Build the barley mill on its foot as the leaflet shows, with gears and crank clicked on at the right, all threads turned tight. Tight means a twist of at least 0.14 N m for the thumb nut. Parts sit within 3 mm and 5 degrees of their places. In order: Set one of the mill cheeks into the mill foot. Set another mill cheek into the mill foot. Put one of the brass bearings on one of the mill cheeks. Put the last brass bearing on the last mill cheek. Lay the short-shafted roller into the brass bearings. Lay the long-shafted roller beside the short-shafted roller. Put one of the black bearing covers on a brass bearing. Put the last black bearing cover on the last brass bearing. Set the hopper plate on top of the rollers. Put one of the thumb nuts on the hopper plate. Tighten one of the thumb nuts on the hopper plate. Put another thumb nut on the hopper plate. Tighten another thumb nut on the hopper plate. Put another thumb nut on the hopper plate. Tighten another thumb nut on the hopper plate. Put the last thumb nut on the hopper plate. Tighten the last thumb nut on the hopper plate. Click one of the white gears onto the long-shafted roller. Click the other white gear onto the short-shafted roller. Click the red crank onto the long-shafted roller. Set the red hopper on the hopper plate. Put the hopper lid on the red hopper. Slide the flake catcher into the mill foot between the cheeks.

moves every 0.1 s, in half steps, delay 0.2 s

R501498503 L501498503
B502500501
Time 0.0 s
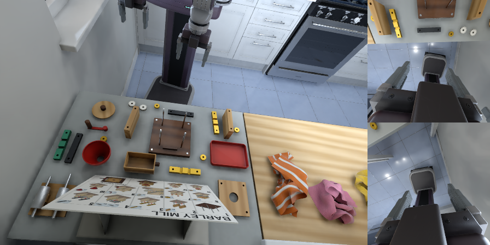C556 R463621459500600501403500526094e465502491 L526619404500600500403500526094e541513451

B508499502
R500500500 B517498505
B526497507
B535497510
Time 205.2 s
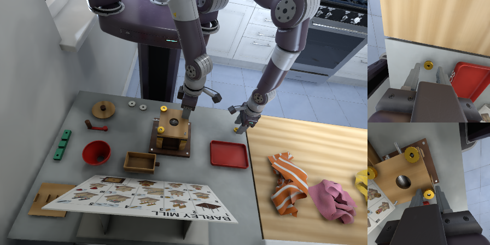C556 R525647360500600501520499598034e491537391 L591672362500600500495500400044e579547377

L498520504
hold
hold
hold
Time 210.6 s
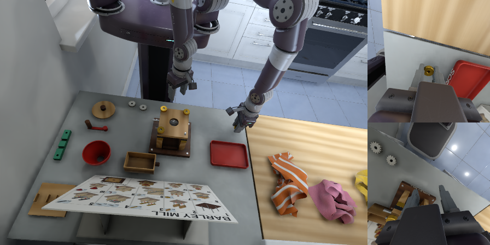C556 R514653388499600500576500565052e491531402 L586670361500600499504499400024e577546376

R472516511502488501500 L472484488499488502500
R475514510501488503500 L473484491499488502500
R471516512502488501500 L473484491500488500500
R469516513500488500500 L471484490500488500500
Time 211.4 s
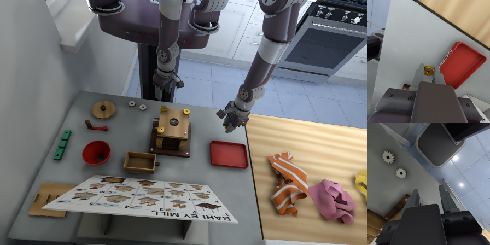C556 R499662394497600501559500581052e492535400 L572662354500600500526500403024e565538372

R435510501502478514500 L434464475500472500500
R429504498502478523500e461512514 L421458471499466502500
R431498494503478529500e490508493 L417456469499464502500e464482500
R438494489507478530500e505506480 L418458467499464502500e468486502
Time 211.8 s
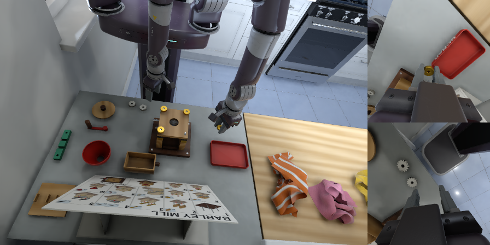C556 R486665394491599504545501589052e487538397 L560655349500600500543500410024e555533370

R440492485507478530500e504504488 L420456464500464500500e438474502
R439494487508478529500 L417456465500464500500
R440500490511478528500 L416456466500466500500
R446506491511478526500 L419460470500468500500
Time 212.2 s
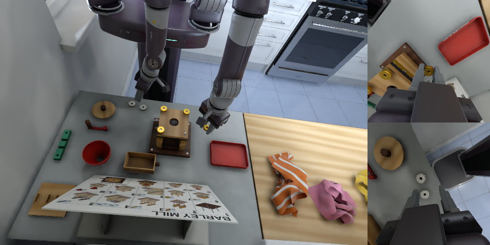C556 R474664392470595505530504595052e485540394 L543646341500600500565500424024e542526371

R462512492509478522500 L429468473499470502500
R476516495507480517500 L443482476499476502500
R489514499504484511500 L464500486501484503500
R497508501502490505500 L485510495500492500500
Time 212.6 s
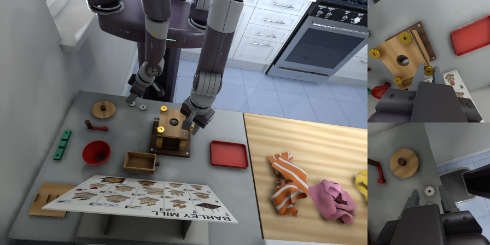C556 R464666389454588506514500599052e487545389 L527639335500600499581499441024e531523372

L496508500500496500500
R499500502
hold
hold
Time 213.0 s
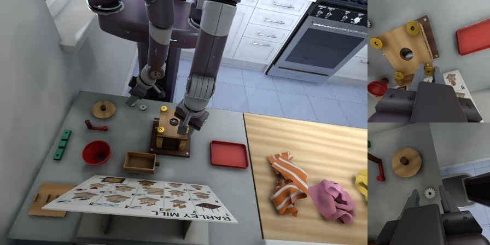C556 R463668389450586505508499600052e490549388 L524641333500600500584500446024e528525371

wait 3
L498506504
L497516505
L497520505
L498516504
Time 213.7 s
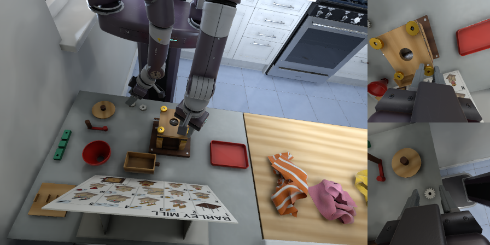C556 R463668389450586505508499600052e490549388 L524642334500600500584500446024e528525370

L501508503
hold
hold
L498500504500544500500
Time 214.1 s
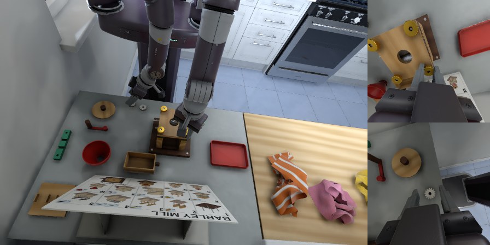C556 R463668389450586505508499600052e490549388 L524645334500600500584500446024e528527369

L498500504500588500500
L500500504500608500500
L501500503500612500500
L501500503500612500500
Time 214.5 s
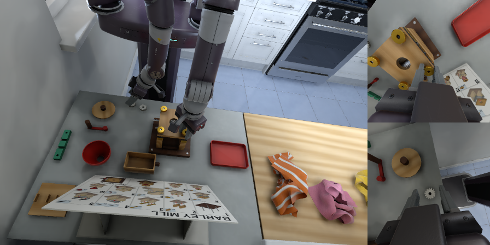C556 R463668389450586505508499600052e490549388 L524645334500600500556500417024e527527369

L501500503498610499500
L501500503498610499500
L501500503500610500500
L501500503500610500500
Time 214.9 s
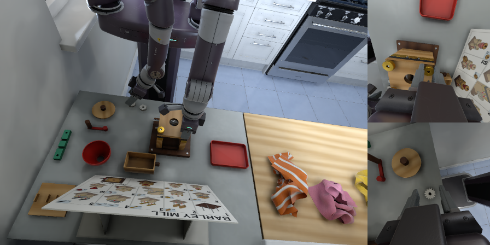C556 R463668389450587505508499600052e490549388 L524645334500600500480500402024e528528369

L501500503500610500500
L501500503500610500500
L501500503500610500500
L501500503500610500500
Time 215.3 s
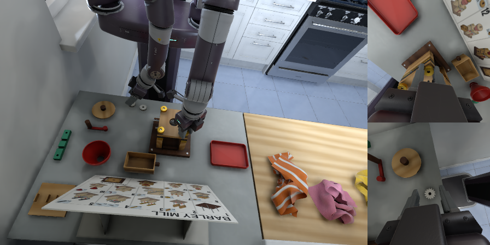C556 R463668389450587505508499600052e490549388 L524645334500600500416500446024e528528369

L499500502500610500500
L499500502500612500500
L499500502500610500500
L499500502500610500500
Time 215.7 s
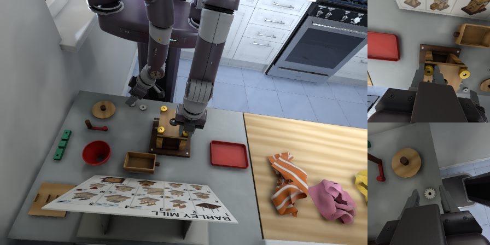C556 R463668389450586505508499600052e490549388 L524645334500600500403500522024e528528369

L499500502500610500500
L499500502500610500500
L499500502500610500500
L498500504500610500500
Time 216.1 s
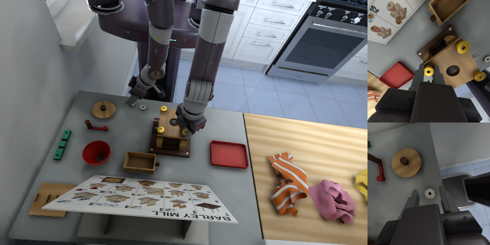C556 R463668389450586505508499600052e490549388 L524645334500600500448500585024e528528369

L498500504500612500500
L498500504500612500500
L498500504500612500500
L498500504500610500500
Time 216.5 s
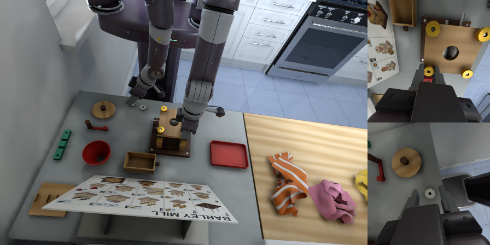C556 R463668389450586505508499600052e490549388 L524645334500600500525500597024e528528369

L498500504500610500500
L498500504500610500500
L498500504500604500500
L500500504500566500500
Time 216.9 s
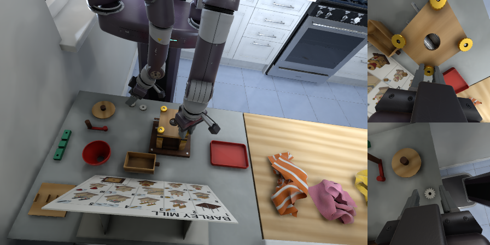C556 R463668389450586505508499600052e490549388 L524645334500600500586500550024e528528369

L500500504500526500500
hold
hold
L500500504500498500510
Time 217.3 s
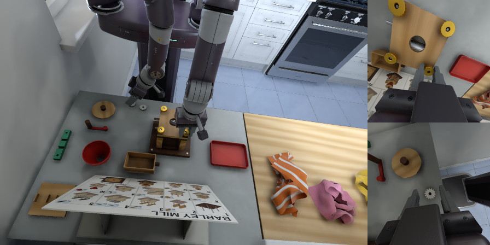C556 R463668389450587505508499600052e490549388 L524645334500600500599500513024e528528369

L500500504500498500508
hold
hold
L497498501500492500500
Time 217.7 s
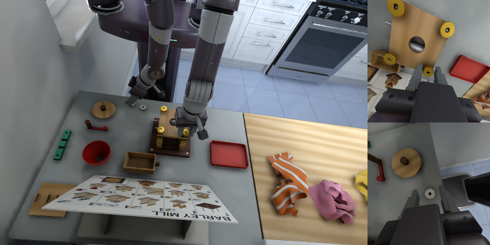C556 R463668389450586505508499600052e490549388 L524645334500600500599500513032e528528369

L497498501500456500500
L499498502500418500500
L498498504500398500500
L498498504500392500500
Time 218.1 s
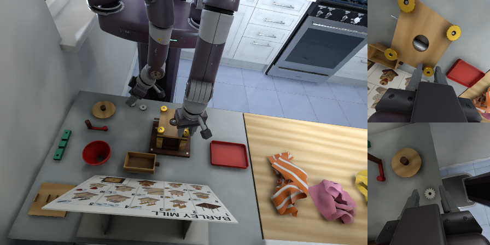C556 R463668389450586505508499600052e490549388 L524646334500600500594500533032e528528369

L499498502500392500500
L501498503500392500500
L501498503500394500500
L499498502500392500500
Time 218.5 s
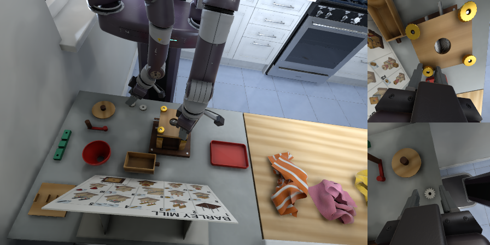C556 R463668389450586505508499600052e490549388 L524645334500600500543500590032e528528369

L499498502501392498500
L498498504501392498500
L498498504500394500500
L499498502500392500500
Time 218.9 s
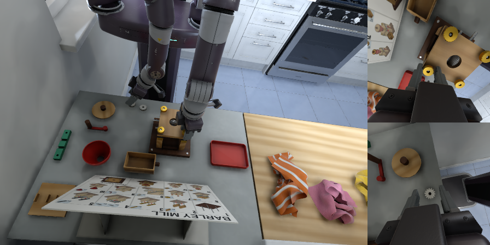C556 R463668389450586505508499600052e490549388 L524645334500600500467500594032e528528370

L499498502500390500500
L497498501500392500500
L497496501500392500500
L499496502500392500500
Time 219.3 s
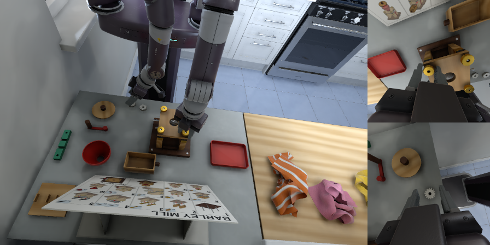C556 R463668389450586505508499600052e490549388 L524645335500600500410500544032e528528370

L499498502498392499500
L499498502498390499500
L499498502500392500500
L499498502500392500500
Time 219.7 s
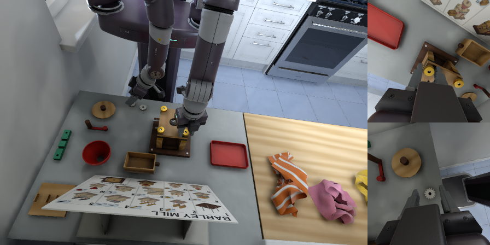C556 R463668389450586505508499600052e490549388 L524645334500600500405500467032e528528370

L499498502500394500500
L499498502500394500500
L499498502498392499500
L499498502498392499500
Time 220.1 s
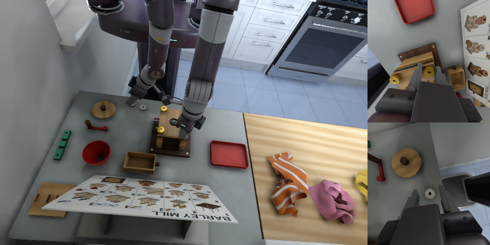C556 R463668389450586505508499600052e490549388 L524645334500600500456500410032e528528370

L499498502500392500500
L499498502500392500500
L498498504500392500500
L496498503498400499500
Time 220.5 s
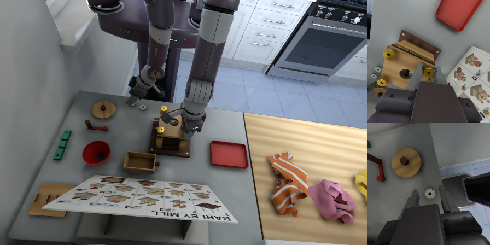C556 R463668389450586505508499600052e490549388 L524645334500600500533500406032e528528370

L499498502498438499500
L499498502500476500500
hold
L499498502500500500467
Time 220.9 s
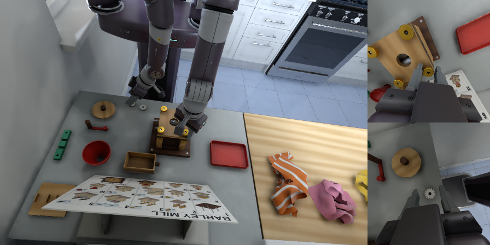C556 R463668389450586505508499600052e490549388 L524645334500600500579500439032e528528370

hold
hold
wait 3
L499498502500544500500
L499498502500588500500
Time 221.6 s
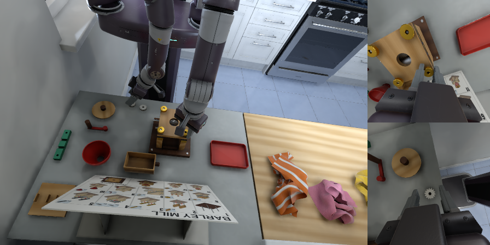C556 R463668389450586505508499600052e490549388 L524645334500600500579500439024e528528370

L498498504500606500500
L498498504500608500500
L497498505500608500500
L497498505500608500500
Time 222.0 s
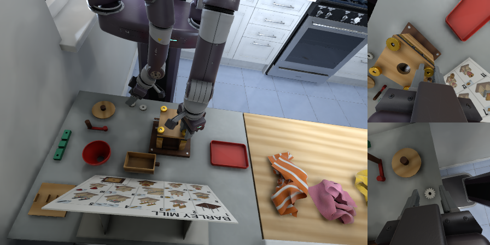C556 R463668389450586505508499600052e490549388 L524645334500600500541500409024e528528370

L499498506500608500500
L498498508500608500500
L498498508500610500500
L498498508502610501500
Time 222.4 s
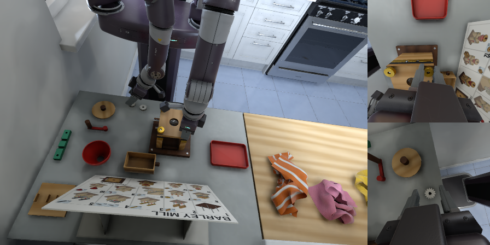C556 R463668389450586505508499600052e490549388 L524645334500600500465500406024e528528370

L499498511502608501500
L499498511502606501500
L499498511503608499500
L501498512503608499500
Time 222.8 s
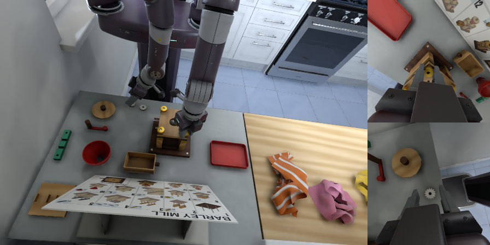C556 R463668389450586505508499600052e490549388 L524645333500600499409500459024e528528370

L502498510503608499500
L504498511501608498500
L504498511501610498500
L504498511501610498500
